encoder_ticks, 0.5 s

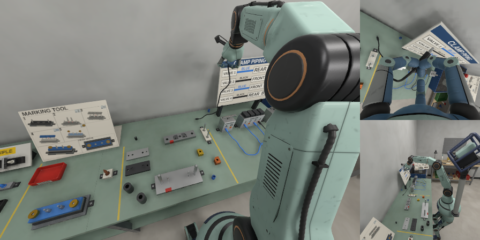R joints 18 17 68 -7 54 76, 619 -223 428, 52 -30 -80, -9 -95 29, 1, tips 0 -10 133, 6 3 130, -7 7 134. Torso joints 298. Base. Head -15 45. Camera 50 189 673, 68 -18 -71, -26 -97 0
2251,2242,2818,1969,2658,2908,1,0,-10,133,6,3,130,-7,7,134,298,0,0,2048,1879,2560

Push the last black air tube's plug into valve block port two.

2333,2121,2978,1928,2693,3020,0,0,0,126,-2,-1,125,4,-3,124,298,0,0,2048,1879,2559
